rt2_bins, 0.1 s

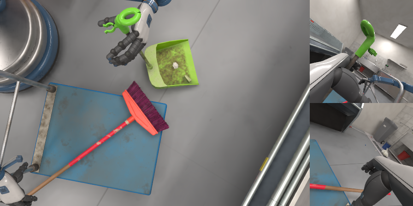R 824 124 410, 0 0 -100, 100 0 0, 136, tips 21 -15 175, 30 148 177, 6 149 178, -18 150 173, -40 147 146. L 368 664 712, 13 -98 -15, -93 -7 -36, 136, tips 22 16 175, 30 -149 177, 6 -149 178, -18 -150 173, -40 -147 146. Camera 697 758 1619, -7 2 -100, 25 97 0

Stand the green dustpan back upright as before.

0 128 128 128 128 128 128 0 128 128 128 128 128 128 128 128 128 128 128 128 128 128 128 127 138 130 129 128 132 0 128 128 128 128 128 128 128 128 128 128 128 128 128 128 128
